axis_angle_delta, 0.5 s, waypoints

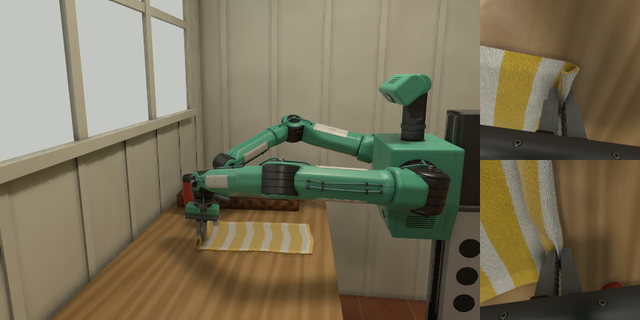R 765 -68 62, 29 3 -96, 95 8 29, 5. L 758 95 33, 9 0 -100, 99 8 9, 5. Base. Camera 400 1331 585, 17 -96 -21, -99 -17 -1

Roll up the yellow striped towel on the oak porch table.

right position: 0.7 0.1 1.0; rotation: -0.09 1.00 0.00 8.3; gripper: 0.0
left position: 0.1 0.0 0.6; rotation: -0.01 -1.00 -0.01 3.1; gripper: 0.0
base: 0.0 0.0 0.0
